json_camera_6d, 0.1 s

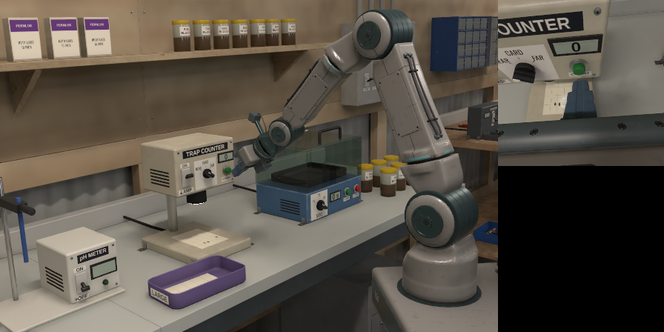R -33 15 1570, -56 46 69, 69 -19 69, 0. Camera 586, -4 -97 -22
{"arm": {"position": [-0.033, 0.015, 1.570], "rotation": [-0.450, -0.866, 0.218, 0.695, -0.186, 0.695], "gripper": 0.000}}

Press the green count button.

{"arm": {"position": [-0.039, 0.014, 1.576], "rotation": [-0.448, -0.867, 0.217, 0.696, -0.186, 0.694], "gripper": 0.000}}
